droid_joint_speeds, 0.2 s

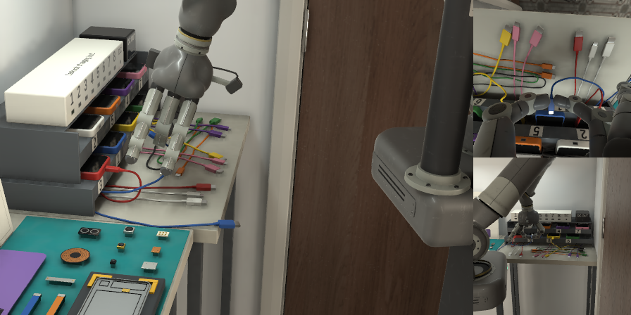R joints -13 42 68 113 -74 54 -67, 291 513 923, 10 26 -96, -96 27 -3, 4, tips 0 -16 158, 30 118 162, 0 12 161, -30 116 164. Torso joints 708. Base. Camera -944 607 1415, 90 -17 -39, -17 -99 4

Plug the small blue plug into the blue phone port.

[0.00, 0.00, 0.00, 0.00, 0.00, 0.00, 0.00, 1.00, 0.000, 0.000, 0.000, 0.000, 0.009, -0.007, 0.000, -0.002, -0.005, 0.000, 0.023, -0.024, 0.000, 0.000, 0.000, 0.00]
